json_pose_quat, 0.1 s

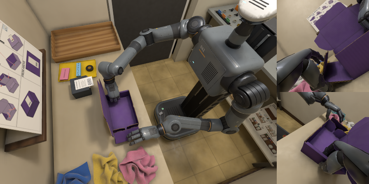R 605 -97 36, 0 -18 -98, 0 98 -18, 4, tips 17 39 123, 25 59 124, 6 60 123, -14 59 121. L 559 195 49, 66 2 -75, -75 -2 -66, 78, tips 17 1 123, 28 -93 125, 6 -94 125, -17 -94 121. Base. Camera 617 345 857, -17 -46 -87, -96 29 4
{"right": {"position": [0.605, -0.097, 0.036], "rotation": [0.001, 0.000, -0.996, 0.089], "gripper": 0.004, "thumb": [0.017, 0.039, 0.123], "index": [0.025, 0.059, 0.124], "middle": [0.006, 0.060, 0.123], "ring": [-0.014, 0.059, 0.121]}, "left": {"position": [0.559, 0.195, 0.049], "rotation": [0.254, -0.671, 0.651, -0.249], "gripper": 0.078, "thumb": [0.017, 0.001, 0.123], "index": [0.028, -0.093, 0.125], "middle": [0.006, -0.094, 0.125], "ring": [-0.017, -0.094, 0.121]}, "base": [0.000, 0.000, 0.000]}

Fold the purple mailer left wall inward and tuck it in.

{"right": {"rotation": [0.002, 0.000, -0.996, 0.090], "gripper": 0.000, "thumb": [0.021, 0.067, 0.109], "index": [0.024, 0.042, 0.117], "middle": [0.006, 0.055, 0.122], "ring": [-0.014, 0.055, 0.119]}, "left": {"position": [0.566, 0.185, 0.061], "rotation": [0.233, -0.621, 0.701, -0.263]}}
